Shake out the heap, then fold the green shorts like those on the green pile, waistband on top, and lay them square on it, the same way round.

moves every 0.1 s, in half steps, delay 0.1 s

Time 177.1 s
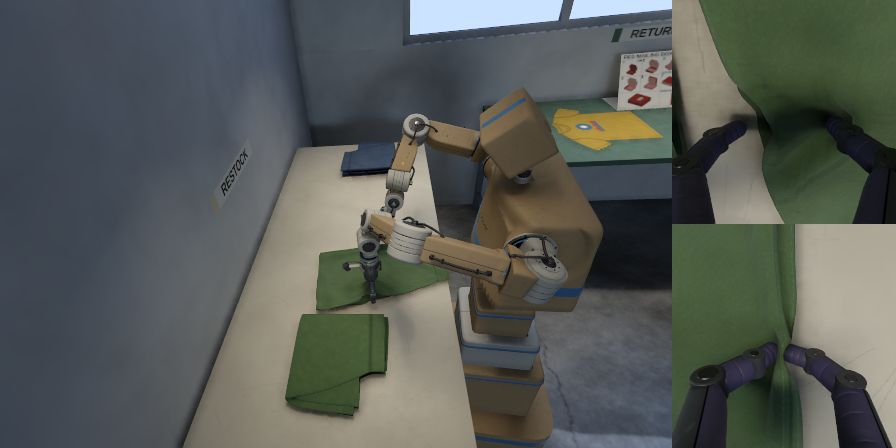C539 R504746514458591495501505600000t500489644i500506643e554649555 L501745459500600500498500600072t500546646i500458647e526651415

Lt500498500
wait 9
L501500498
L503502500
L503502500
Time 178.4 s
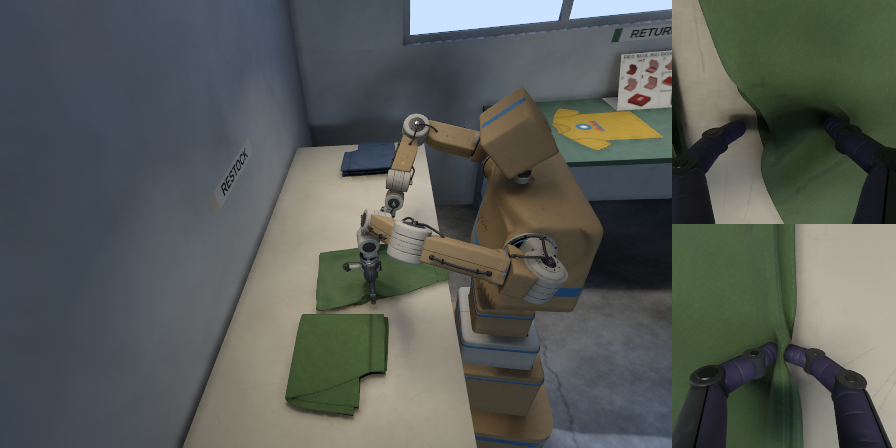C539 R504746514458591495501505600000t500489644i500506643e554649555 L501746459500600500498500600070t500544646i500457646e526652415

L501502498
L502502497
hold
L503500500t500499501
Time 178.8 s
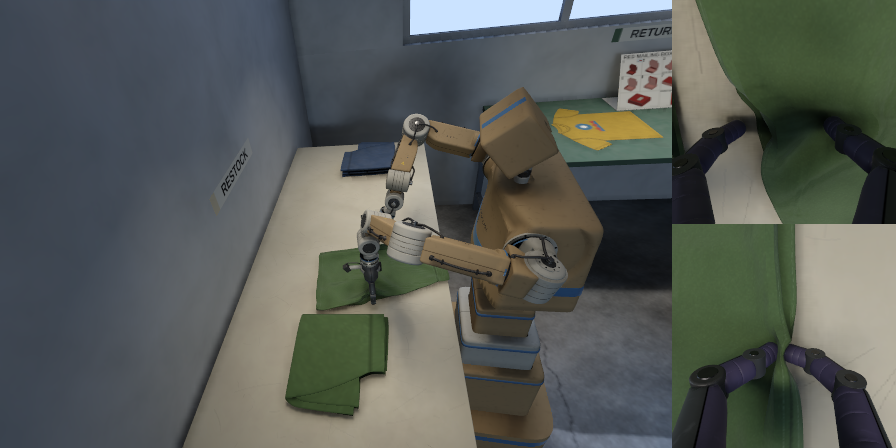C539 R504746514458591495501505600000t500489644i500506643e554649555 L501746459500600501498499600070t500544646i500457646e526652415

hold
hold
L502502497
hold
Lt500499500i500501500
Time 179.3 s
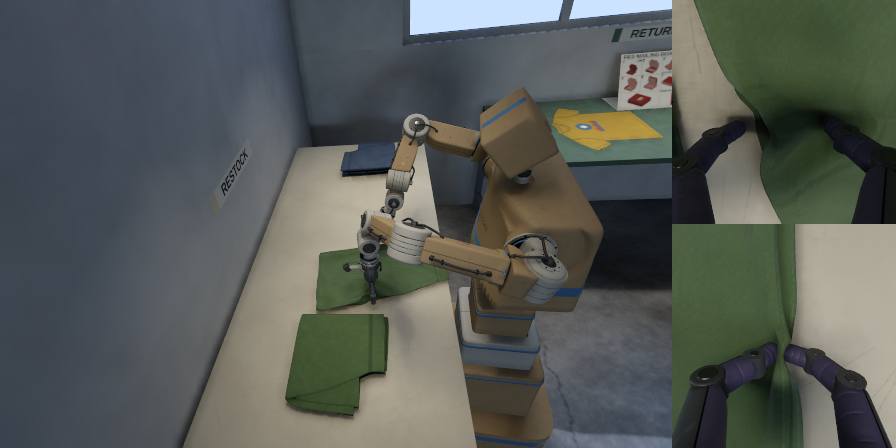C539 R504746514458591495501505600000t500489644i500506643e554649555 L501746460500600501498499600069t500543646i500457646e526652415

Lt500497500i500505500
Lt500491499i500513499
Lt500495500i500507500
Lt500484497i500520496
